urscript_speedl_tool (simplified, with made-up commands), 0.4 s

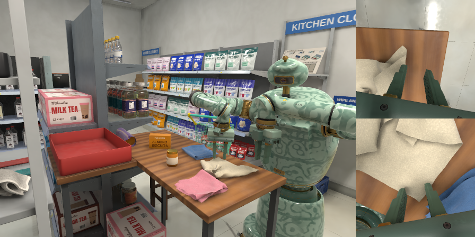R 189 350 901, 0 100 1, -99 0 16, 33. L 320 304 762, -2 100 0, 41 0 -91, 31. Base. Camera 374, 0 20 98, 100 -2 0

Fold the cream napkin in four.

right: speedl(in_tool([0.000, 0.001, 0.032, 0.00, 0.02, 0.02]), a=5)
right: rq_move(185)
left: speedl(in_tool([-0.008, -0.051, 0.009, -0.02, 0.01, -0.61]), a=5)
left: rq_move(182)
set_base([0.000, 0.000, 0.000])
